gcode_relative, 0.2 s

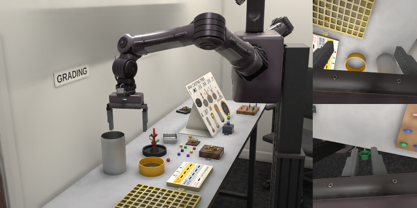R 15 -625 152, 18 32 -93, -3 -94 -33, 21. L 484 395 273, -1 0 -100, 100 0 -1, 110. Base. Camera 134 1566 696, 20 -94 -27, -98 -20 -2

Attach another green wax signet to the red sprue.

T1 G91 G1 X16.0 Y55.0 Z8.0 A6.4 B-4.3 C4.2 S19.8
